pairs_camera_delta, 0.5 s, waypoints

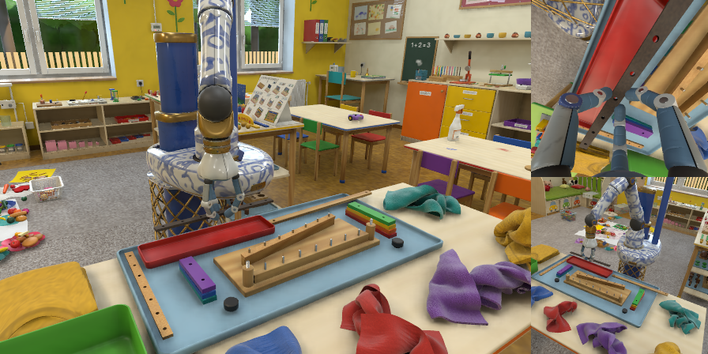R -107 82 860, 0 94 33, 53 28 -80, 21, tips 0 -21 146, 15 9 145, -15 9 145. Base. Camera 466, 1 -94 -34

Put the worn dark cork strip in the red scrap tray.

position x=-25 y=+41 z=+23 rotation rx=+0.4 ry=+1.2 rz=+1.2 grip=-15 thumb thumb_x=+0 thumb_y=+7 thumb_z=-2 index index_x=-1 index_y=-5 index_z=-1 middle middle_x=+0 middle_y=-5 middle_z=-1 | base forward=+0 left=+0 turn_left=+0.0
